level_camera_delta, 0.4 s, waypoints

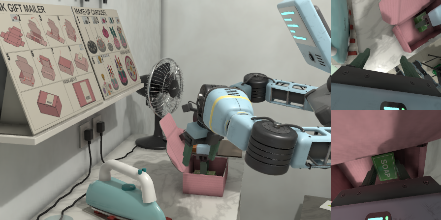R 145 538 1504, 0 100 1, 21 -1 98, 50. L 105 402 1265, -15 94 30, 84 -3 54, 85. Base. Camera 558, 0 20 98, 100 -1 0

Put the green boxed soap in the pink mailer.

R500480500500500500527 L500500500 B500500500
